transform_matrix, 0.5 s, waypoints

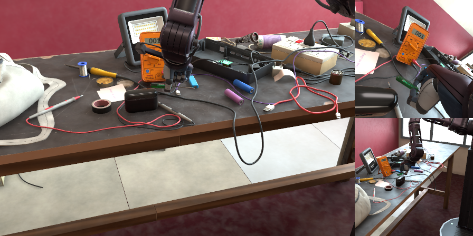R 307 -468 34, 15 -6 -99, -49 -87 -2, 0, tips 14 31 89, 15 49 91, 5 37 53, -8 34 48, -18 35 44. Camera 561 382 487, -27 -81 -52, -95 30 2
matrix: 0.858 -0.492 0.145 0.307 -0.489 -0.870 -0.061 -0.468 0.157 -0.018 -0.987 0.034; gripper: 0.000; thumb: 0.014 0.031 0.089; index: 0.015 0.049 0.091; middle: 0.005 0.037 0.053; ring: -0.008 0.034 0.048; little: -0.018 0.035 0.044

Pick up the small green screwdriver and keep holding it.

matrix: 0.858 -0.493 0.143 0.307 -0.489 -0.870 -0.064 -0.468 0.156 -0.016 -0.988 0.057; thumb: 0.018 0.050 0.077; index: 0.020 0.030 0.077; middle: 0.005 0.038 0.053; ring: -0.008 0.035 0.048; little: -0.018 0.036 0.042
